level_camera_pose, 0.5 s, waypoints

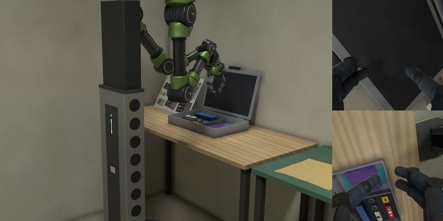R 282 410 2285, 0 100 1, -89 0 -46, 22, tips 0 -20 146, 12 19 147, -12 19 146. L 353 388 2741, 62 68 39, -78 61 17, 55, tips 0 37 146, 12 -35 146, -12 -36 146. Base. Camera 712, 0 23 97, 100 0 0
R571602821500600501411500454022t500500500i500500500m500500500 L588597935562568539422561517055t500500500i500500500m500500500 B500500500

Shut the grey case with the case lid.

R570602821500600501411500454023 L594586947566556551456583466055
